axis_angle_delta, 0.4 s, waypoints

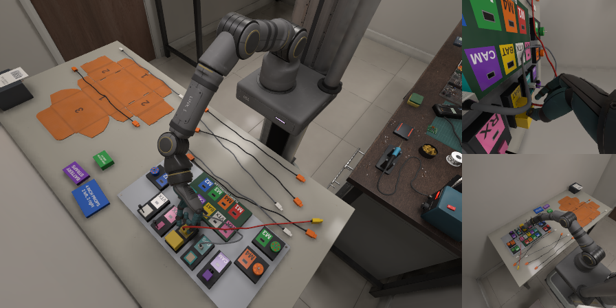R 652 149 60, 66 18 -73, -12 98 13, 12, tips 13 22 105, 13 57 105, 5 36 62. Base. Camera 747 357 696, -45 -36 -82, -67 74 5

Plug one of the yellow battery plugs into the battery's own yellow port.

position: 0.0 0.0 -0.1; rotation: 0.82 -0.55 -0.13 0.1; gripper: 0.5; thumb: 0.0 0.5 0.0; index: 0.0 -0.5 0.0; middle: 0.0 0.0 0.0
